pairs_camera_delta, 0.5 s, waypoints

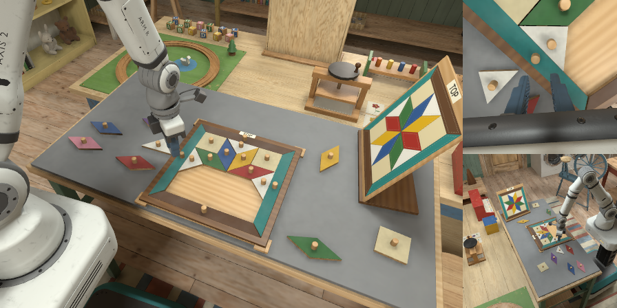R -154 -17 849, 0 69 72, 46 64 -61, 27. Camera 680, 1 -69 -72

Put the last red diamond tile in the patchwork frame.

position x=-112 y=+8 z=+5 rotation rx=+0.1 ry=-19.2 rz=-19.5
